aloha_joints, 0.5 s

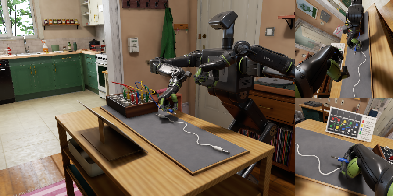R joints 87 12 -92 97 41 -67 108, 526 118 61, 11 44 -89, 99 -7 9, 1, tips 18 36 106, 18 59 108, 6 45 63, -10 43 56, -22 41 51. L joints 85 77 -60 119 100 -61 -21, 448 256 202, 35 -1 -94, -49 85 -20, 13, tips 17 -27 107, 18 -67 107, 6 -43 75, -10 -40 67, -22 -40 59. Torso joints 336. Base. Camera 1173 1028 450, -48 -84 -27, -86 50 -3
[1.483, 1.346, -1.052, 2.071, 1.749, -1.066, -0.362, 0.13, 0.017, -0.027, 0.107, 0.018, -0.067, 0.107, 0.006, -0.043, 0.075, -0.010, -0.040, 0.067, -0.022, -0.040, 0.059, 1.515, 0.205, -1.614, 1.691, 0.711, -1.168, 1.892, 0.01, 0.018, 0.036, 0.106, 0.018, 0.059, 0.108, 0.006, 0.045, 0.063, -0.010, 0.043, 0.056, -0.022, 0.041, 0.051, 0.336, 0.000, 0.000, 0.000]

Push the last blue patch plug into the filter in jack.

[1.499, 1.347, -1.071, 2.070, 1.751, -1.062, -0.364, 0.13, 0.017, -0.027, 0.106, 0.018, -0.067, 0.107, 0.006, -0.043, 0.075, -0.010, -0.040, 0.066, -0.021, -0.040, 0.059, 1.728, 0.422, -1.622, 2.082, 0.776, -1.255, 1.678, 0.00, 0.019, 0.047, 0.100, 0.020, 0.050, 0.102, 0.007, 0.044, 0.064, -0.010, 0.043, 0.056, -0.021, 0.041, 0.051, 0.336, 0.000, 0.000, 0.000]
